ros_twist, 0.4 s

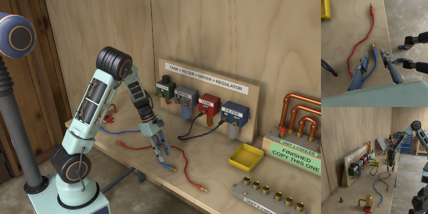R 455 60 78, 13 -39 -91, -95 -32 0, 41. Base. Camera -163 -827 992, 48 70 -52, 81 -59 -4

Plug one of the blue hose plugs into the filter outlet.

twist: {linear: {x: -0.003, y: -0.004, z: -0.034}, angular: {x: -0.02, y: 0.00, z: -0.04}}
gripper: {position: 0.041}
cmd_vel: {linear: {x: 0.000, y: 0.000}, angular: {z: 0.000}}
